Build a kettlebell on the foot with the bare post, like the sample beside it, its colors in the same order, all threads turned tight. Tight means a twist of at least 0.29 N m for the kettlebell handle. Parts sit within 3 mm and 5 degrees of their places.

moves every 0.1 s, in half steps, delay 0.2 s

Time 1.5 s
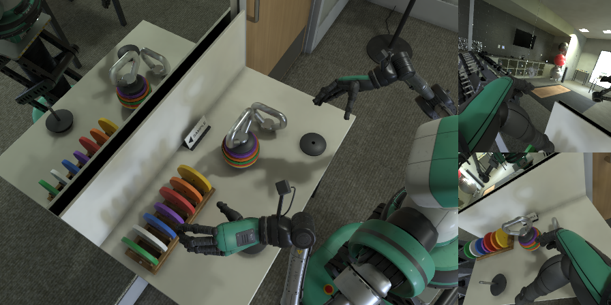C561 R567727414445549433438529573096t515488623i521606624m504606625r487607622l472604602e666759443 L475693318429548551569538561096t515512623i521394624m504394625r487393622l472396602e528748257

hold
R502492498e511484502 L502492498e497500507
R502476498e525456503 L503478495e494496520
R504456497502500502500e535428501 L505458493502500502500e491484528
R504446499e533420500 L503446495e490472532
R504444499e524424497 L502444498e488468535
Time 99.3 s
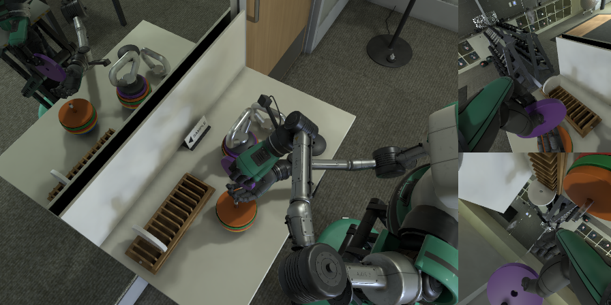C561 R496745364448421466433562458049t515515624i521579625m504579625r488580621l472582610e622776393 L496716361467592521574511566008t515466624i517443625m504444625r488445621l473445609e530672283

R504496499 L506492501
hold
R504496497
Lt498466483i502523489r500502499
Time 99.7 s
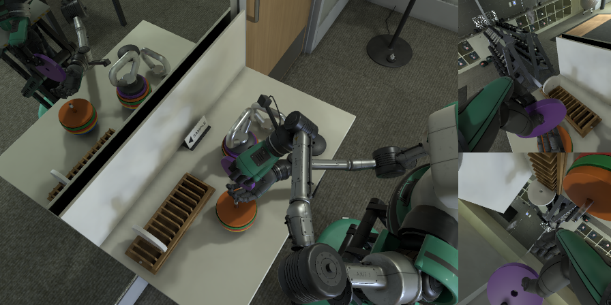C561 R496745364448421466433562458049t515515624i521579625m504579625r488580621l472582610e623776393 L496716362467592521574511566008t515466624i517443625m504444625r488445621l473445609e530672283

hold
R502498502500498502500t500503500i500497500m500497500r500497500l500499500 Li501522490m501508496
R501494504505496507500t500509500i500492500m500491500r500492500l500493500e492494510 L504498499i499519492
R497490507512496512500t500512500i500488500m500488500r500488500l500490500 L504504499
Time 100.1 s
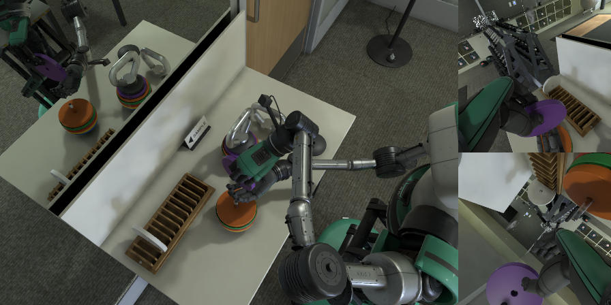C561 R496745363448421466433562458049t515515624i521579625m504579625r488580621l472582610e623776393 L496716362467592521574511566008t514466624i521443625m504443625r487444622l473444609e530672284

R494486511519494517500t500511500i500488500m500488500r500488500l500490499 L502510500
R494484511522492520500t500509500i500488500m500488500r500488500l500490499 L502512500
R494484511520492519500t500508501i500494500m500494500r500495500l500492500 L504510497
R497486507515494513500t501500500i500498499m500500499r500495500l500493500 L504506497
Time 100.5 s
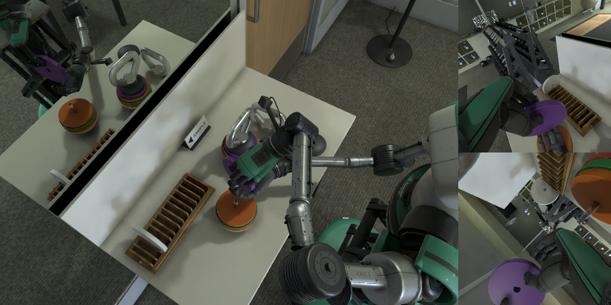C561 R495743365457421457429559461023t515527624i521565626m504566626r488566622l472570609e618773395 L496718362467592521574511566008t514466624i521443626m504443625r487444622l473444609e529673284

R499490504507496507500t502510496i500493497m500499498 L504500497t500466483
R500492500503498504500t503522490i500485494m500495497
R502496500t503529487i499482493m500492497r500495498
Rr501494498 L504494497500500500500
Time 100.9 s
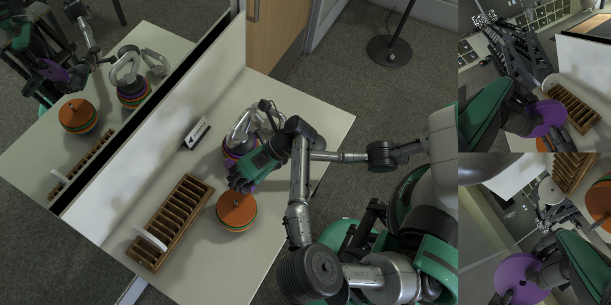C561 R494741366465422448426557463015t515532623i521563625m504562624r487561622l472562609e615771396 L496721362467592521574511566008t514466624i521443626m504443625r487443622l472443609e529674284

R504498501505502493500t503528488i499479493m501490497l501496500 L501494496504500497500
R507498503510502486500 L497494494507500493500
R509496504513502481500t503528487i500479492 L494494491510500488500t501467484l501503499
R509496504516502479500t503528487i499481492r500495498l500499500 L494496491513502485500
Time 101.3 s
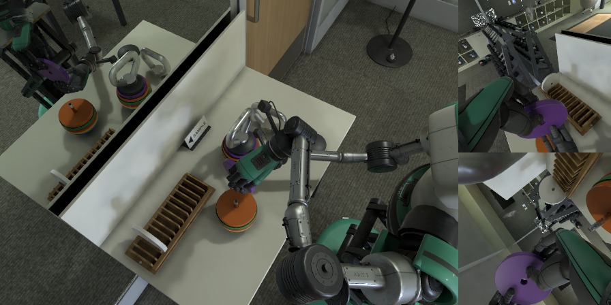C561 R495741366463424447427559465011t515534623i521561625m504560625r488559622l472560609e617772399 L495721361469592523574509566008t514466624i521442626m504443625r487443622l472443609e529675282

R511496504517504474500t502526489i498483493m500493497 L491500487515502483500
R511498506519504472500t501524490i498484494r500496498 L491504485517502481500
R513500506523504469500t501522491m500494497 L489508486517500481500
R513502506524504467500t501521492i500485494 L487514486518500478500
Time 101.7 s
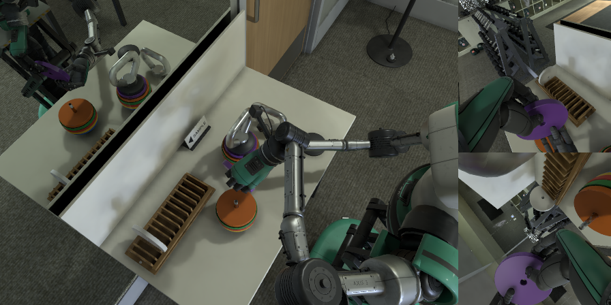C561 R496742366451436440437573473011t516534623i520561625m505559625r487559621l473558609e619767414 L494722360480592533575493566008t515465624i521442626m504443625r487443622l473443609e528679275

R513506506523506463500t501520492r500497499 L487522484520500476500e501526461
R513508506525506463500t501519493i500485495 L487526484522500475500i498521490e502528459
R513510504527508462500 L486534482522500475500e503530461
R511512504527508460500t501521492i499483494l500499500 L486540482521500473500t500468485i501524489
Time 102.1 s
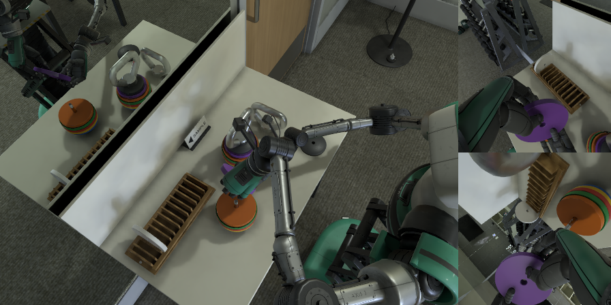C561 R498744367437460434456589489012t516534623i521562625m505560625r487559621l473558609e619756428 L491727358495589545573472563008t515465624i521441626m504443625r487444622l473443609e528685267

R509516504527508460500 L487546484521500473500t502469485i503527487
R509520504527508462500 L487554484521500473500i502526487
R509524502528510464500 L487560486521500473500i499523489
R508526500528508464500 L490562488519500474500i497521491
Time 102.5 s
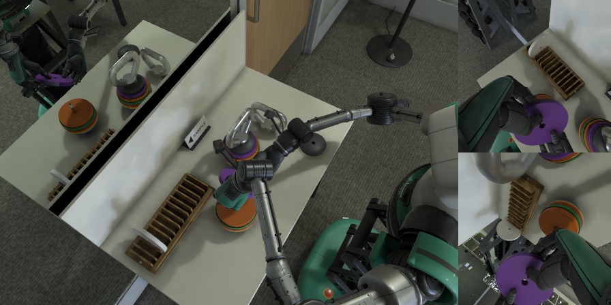C561 R499749368427492432481598508012t516534623i521562626m505560625r487559621l472558609e614749431 L489736356512580559566449555009t515465624i522441626m504442625r487444622l473443609e528693260

R508526498528508464500t501520492r501496499l502498499 L491564487520500476500i496520492
R506528497526508465500 L494566489518500476500i498522490
R504530497525508469500 L496568491516500477500i502526488
R502530498523508471500e461484467 L497566493514500479500
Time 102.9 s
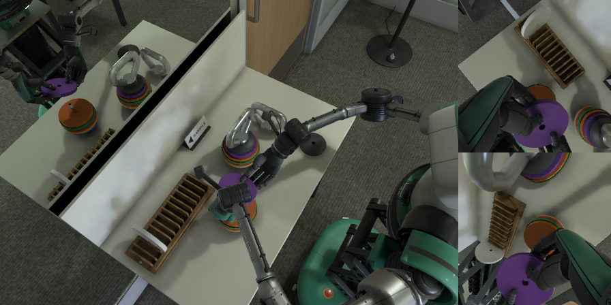C561 R500756368425519437503597525012t515534623i521562626m505560625r487558621l472558609e608744430 L487747354525567570556432546009t514465623i518440626m504442626r487444622l472443609e529699256

R502528498521506473500e464492462 L499562494513500481500i499525489
R504524497520506476500e469494463 L499556494509500484500
R504520497517506481500e474492468 L501548494508500486500i498523490r500502499l500504499
R504516497513504485500e479492474 L501540496506500491500i496521491m500508496
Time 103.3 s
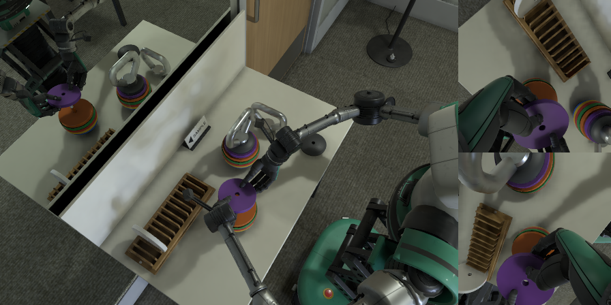C561 R500764368429545446525588541012t515534623i521562626m505560625r488558622l472559609e599740422 L486761354536552578543417535009t515466624i523440626m504443625r487444622l473442609e528706255

R502508500508504490500m500492496r501495498l502499500 L504524497i494518492
hold
Li494521491l501505499
Lt500468486i496524490
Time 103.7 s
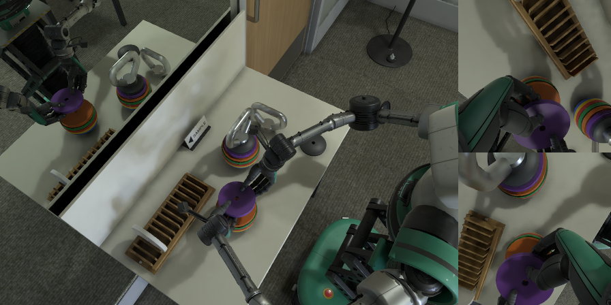C561 R500769368432555451533582546012t515534623i521562626m504560625r488559622l473558609e596740418 L485768353539545580538413531010t516466624i525440626m503443625r487444622l472442610e528708255

L504500497t501469486i497525489
R500496502 L504502497496500499500i501528488r501503499l503506498
R498500502 L502506500
R498502502504500497500t501521492i499482493r500496498l502498499 L498508500498500500500t498468485i496523490r500502500l501505498
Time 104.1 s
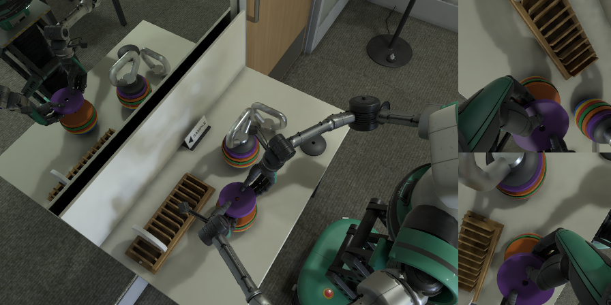C561 R501769368433555451534582546012t515534623i521562626m504560624r488558622l473559609e596739418 L485768353539545580538413531010t516466624i522440626m503443625r487444621l472443610e528708255

R498502502 L498508500
R500502500 L500508500498500500500
R504504499 L502508500t495467485i494520492m501506497r501502499l500504499
R504506499 L502508500
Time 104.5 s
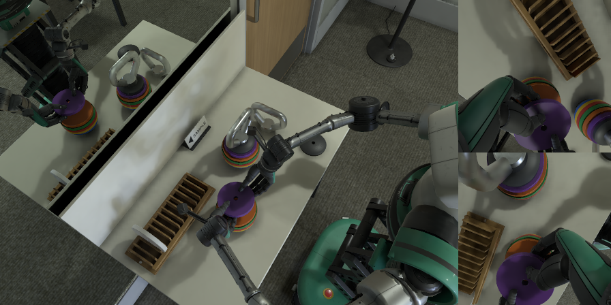C561 R500770368433556452534581547012t515534623i521562626m504560624r488558622l473559609e596739418 L485770353539544581537412530010t519467624i527441626m504444625r487445622l474443609e528709256

R502506500 L502508500i493521491
R502506500 L502508500
R502504500 L502508500i496524489m500508496l501505498
R502504502 L502506500t497469486i499527488l503505498
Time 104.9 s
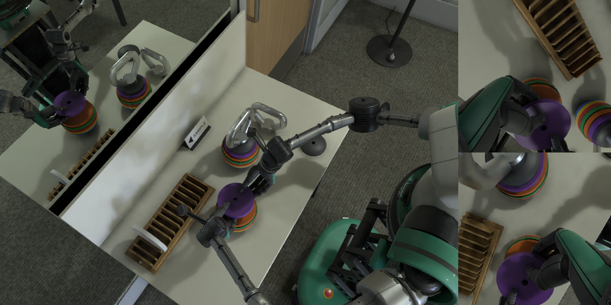C561 R500772368433556452534581547011t515534623i521562626m504560624r488558621l473559609e596740417 L485772353540544581536412530010t517466624i522439626m504443625r488444622l473443609e527709257

R502502502 L504504499
hold
L504498497i500527488l504503499
Rt500521492i499481492r500497499l501500500
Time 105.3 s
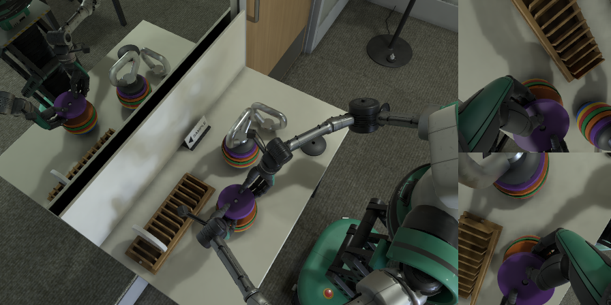C561 R500774368433556451534581547011t516534623i521562626m504559624r488557621l473559609e596741417 L484774354539544581536412530010t516465624i519439626m503443625r488445622l472444609e527710257

hold
R502498500t500516495i499486495m500494498r500498499 L502502500t498476490i498520492m501506497r500501500l502502499
R502502500t500505499i500495499m500498500r500499500l500499500 L502506500t498491497i499507498m500502499l500501499
R502504500t500499500i500501500m500501500r501500500l500500499 L502508500t500501500i499500500m500499500r500499500l499500500
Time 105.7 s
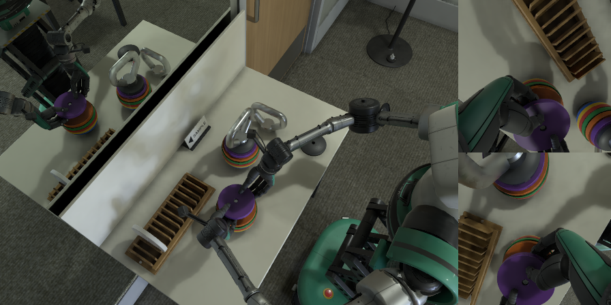C561 R500774368433556452534581547011t515534623i521562626m504560624r487558621l473560609e596741417 L485774353539544581536412531010t516466624i522440626m503443625r488444622l473443609e527710257

R502506500r500501500l500501500 L502508500i500499500m500499500l500499500
R502510502t500498500i500500499m500501499r500501499l500502500 L500510498t499502500i500500499m500499500r500498500l500499500
R504512501t500497500i500500499m500501499r500501499l501502500 L495512495t499502500i500500499m500498499r500498500l500498500
R504512501t500498500r500501499l500501500 L490510490t499506500i500497499m500494499r500492500l501495500e498498502
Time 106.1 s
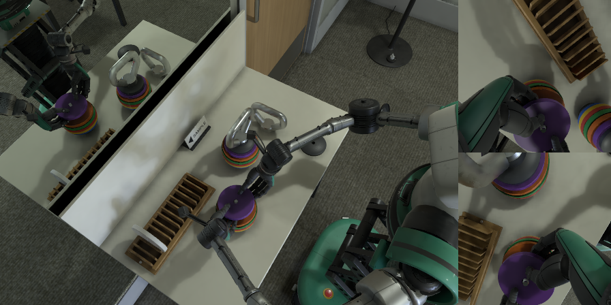C561 R500776368433557452534581548016t515533623i521566626m504562625r488560622l472561609e597742417 L485776353539545580537412531015t517467624i522435627m503440626r488443622l472441610e527711257

R507510505l501501500 L482510483t499505500i499497499m500491499r500492499l501494500e498496502
R510508510 L475512478t499502500i499498499m500489500r500496499l501493500
R511506514i500497500 L470512473i500501500m501488501r500493500
R514506518r501499500 L470510471i500501500m501488502r499493501
